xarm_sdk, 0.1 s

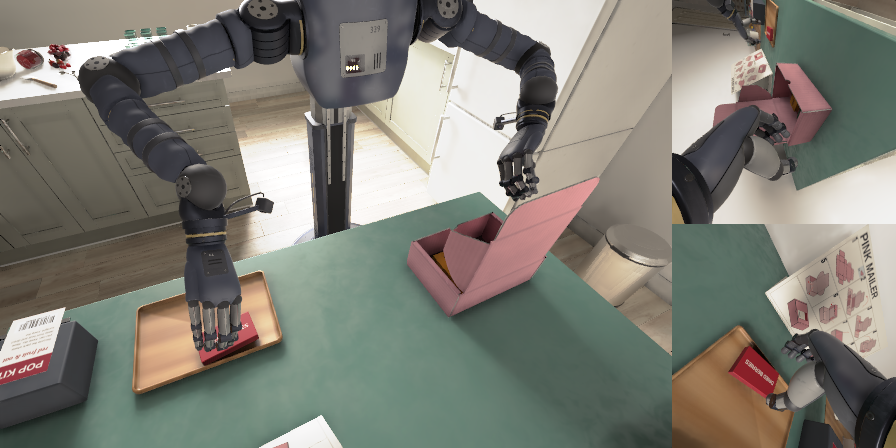R 554 -456 933, 9 -33 -94, 99 16 4, 69, tips 15 4 124, 21 89 125, 4 88 125, -13 89 122, -27 91 108. L 521 212 987, 70 6 -71, -9 100 0, 33, tips 15 -23 125, 21 -71 125, 4 -71 125, -12 -72 121, -28 -73 109. Base. Camera 877 -373 1419, -67 26 -70, 37 93 0
right.set_servo_cartesian([554.5, -456.0, 932.8, 177.7, 20.0, 98.4])
right.set_gripper_position(613)
right.move_thumb(14.5, 4.3, 124.1)
right.move_index(21.0, 88.6, 125.4)
right.move_middle(4.1, 88.4, 125.2)
right.move_ring(-13.0, 88.9, 121.8)
right.move_little(-27.3, 91.4, 108.4)
left.set_servo_cartesian([521.4, 211.9, 987.0, -179.8, 45.0, -174.7])
left.set_gripper_position(292)
left.move_thumb(15.2, -22.8, 124.7)
left.move_index(21.1, -70.6, 125.4)
left.move_middle(4.1, -71.0, 124.9)
left.move_ring(-12.5, -71.6, 121.5)
left.move_little(-27.6, -73.5, 108.9)
base.move(0.0, 0.0, 0.0)

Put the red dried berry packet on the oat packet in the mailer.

right.set_servo_cartesian([555.2, -449.0, 911.1, 177.7, 20.0, 98.2])
right.set_gripper_position(611)
right.move_thumb(14.6, 4.4, 124.1)
right.move_index(21.0, 88.8, 125.4)
right.move_middle(4.2, 88.6, 125.2)
right.move_ring(-13.0, 89.1, 121.8)
right.move_little(-27.6, 90.4, 108.3)
left.set_servo_cartesian([521.5, 211.8, 987.0, -179.8, 45.0, -174.7])
left.set_gripper_position(295)
left.move_thumb(15.3, -22.4, 124.7)
left.move_index(21.1, -70.8, 125.4)
left.move_ring(-12.5, -71.5, 121.5)
left.move_little(-27.5, -73.3, 108.9)
